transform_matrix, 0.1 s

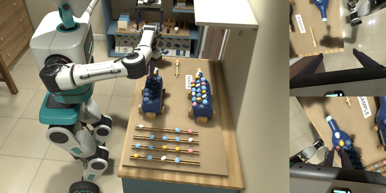R 423 64 155, 0 0 -100, 72 -69 0, 24. L 431 383 253, 0 0 -100, -99 12 0, 128. Base. Camera 385 -976 988, 1 72 -69, 100 -1 0
right matrix: 0.694 0.720 -0.002 0.423 0.720 -0.694 0.003 0.064 0.000 -0.004 -1.000 0.155; gripper: 0.024
left matrix: -0.121 -0.993 -0.001 0.431 -0.993 0.121 0.002 0.383 -0.002 0.001 -1.000 0.253; gripper: 0.128
base: 0.000 0.000 0.000

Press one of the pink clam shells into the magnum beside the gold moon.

right matrix: 0.694 0.720 -0.002 0.429 0.720 -0.694 0.002 0.058 0.000 -0.003 -1.000 0.163
left matrix: -0.121 -0.993 0.000 0.431 -0.993 0.121 0.002 0.383 -0.002 0.001 -1.000 0.253
